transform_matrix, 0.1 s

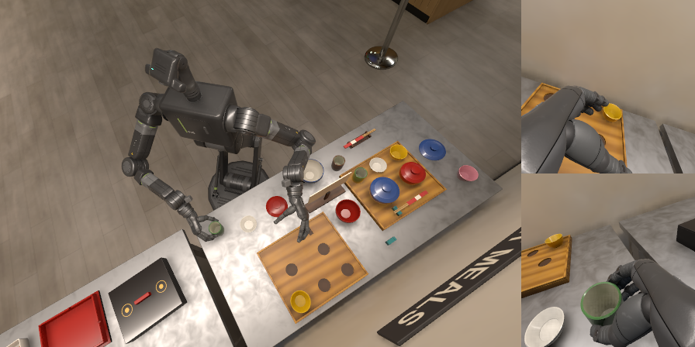R 433 156 92, -19 75 -63, 96 27 3, 54, tips 15 12 124, 21 81 125, 4 80 125, -12 76 122, -28 77 109. L 382 492 252, 80 -33 -50, -38 -92 0, 96, tips 15 10 124, 21 -103 125, 4 -103 125, -13 -104 122, -28 -102 103. Base. Camera 567 531 1215, -37 -20 -91, -28 96 -10
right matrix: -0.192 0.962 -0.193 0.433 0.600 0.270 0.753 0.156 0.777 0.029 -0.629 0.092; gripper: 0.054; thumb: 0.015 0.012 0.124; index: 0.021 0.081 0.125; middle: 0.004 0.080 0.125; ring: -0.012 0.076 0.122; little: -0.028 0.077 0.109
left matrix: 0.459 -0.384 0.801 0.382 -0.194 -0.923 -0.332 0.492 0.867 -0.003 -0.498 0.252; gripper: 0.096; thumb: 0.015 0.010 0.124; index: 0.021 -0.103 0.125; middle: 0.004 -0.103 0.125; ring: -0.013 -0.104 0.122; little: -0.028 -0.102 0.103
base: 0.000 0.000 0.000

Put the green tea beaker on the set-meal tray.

right matrix: -0.193 0.962 -0.193 0.433 0.600 0.271 0.753 0.156 0.776 0.030 -0.630 0.148; gripper: 0.039; thumb: 0.016 0.023 0.123; index: 0.021 0.074 0.125; middle: 0.004 0.076 0.125; ring: -0.012 0.075 0.122; little: -0.027 0.077 0.109
left matrix: 0.458 -0.384 0.801 0.382 -0.194 -0.923 -0.332 0.492 0.867 -0.003 -0.498 0.252; index: 0.021 -0.103 0.126; ring: -0.013 -0.104 0.121; little: -0.028 -0.102 0.104
